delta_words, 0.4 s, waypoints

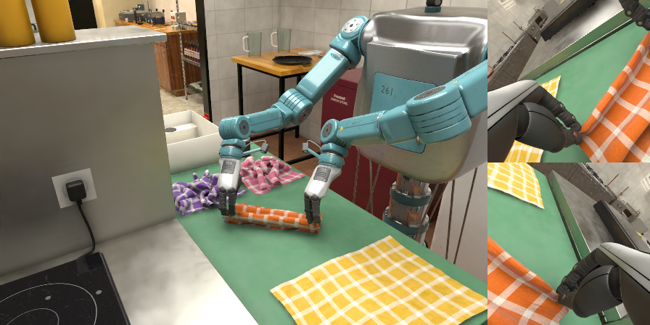R -50 551 847, -2 100 -4, -25 -4 -97, 0, tips 13 44 122, 21 50 124, 4 54 125. L 162 551 800, -3 100 -5, 48 5 88, 0, tips 15 -41 125, 21 -53 126, 3 -45 124. Base. Camera 601, -1 44 90, 100 3 0

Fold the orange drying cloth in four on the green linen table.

R left 5 down 16 near 21 tipaway 1t506526486i498483491m501490495 L left 5 down 17 near 21 tipaway 2 ccw 4 tipright 1t505465482i498525488m503508495 B500500500
